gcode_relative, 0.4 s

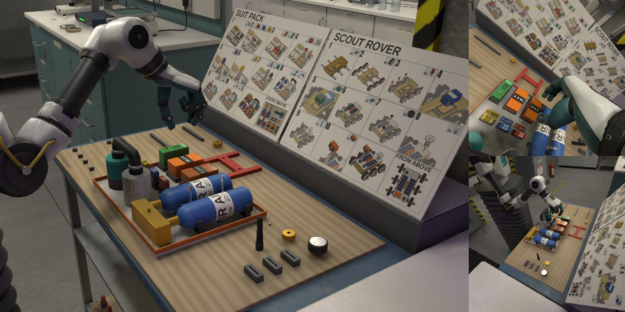R 478 -303 156, 3 -2 -100, 94 -33 3, 34, tips 15 23 124, 24 71 126, 6 71 125, -10 40 66, -21 39 59. Base. Camera -266 -999 535, 73 54 -42, 60 -80 0

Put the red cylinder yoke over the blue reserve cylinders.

G91 G1 X41.6 Y-4.3 Z-29.0 A0.4 B0.3 C-0.5 S35.4
